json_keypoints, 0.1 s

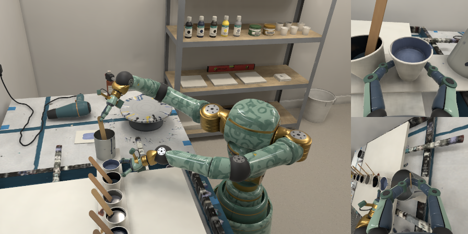R 393 -475 220, 76 -5 -65, -46 -74 -49, 0, tips 0 -2 96, 0 6 96. L 495 -330 119, 62 -72 -30, -76 -65 0, 43, tips 0 27 96, 0 -26 96. Camera 1117 250 850, -74 -42 -52, -52 85 5
{"right": {"points": [301.6, -468.8, 297.6, 397.6, -467.2, 224.9, 388.3, -482.0, 215.1], "thumb": [0.0, -1.9, 96.2], "index": [0.0, 5.5, 96.3]}, "left": {"points": [419.9, -243.1, 155.2, 471.2, -350.1, 119.3, 518.5, -309.1, 119.3], "thumb": [0.0, 27.2, 96.1], "index": [0.0, -26.4, 96.5]}}

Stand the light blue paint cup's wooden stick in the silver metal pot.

{"right": {"points": [302.8, -465.8, 289.4, 398.8, -464.2, 216.7, 389.6, -479.0, 206.9], "thumb": [0.0, 8.3, 90.4], "index": [0.0, -11.3, 86.5]}, "left": {"points": [419.8, -243.1, 155.3, 476.5, -345.5, 119.4, 513.0, -313.9, 119.4], "thumb": [0.0, 24.8, 96.6], "index": [0.0, -22.2, 96.0]}}
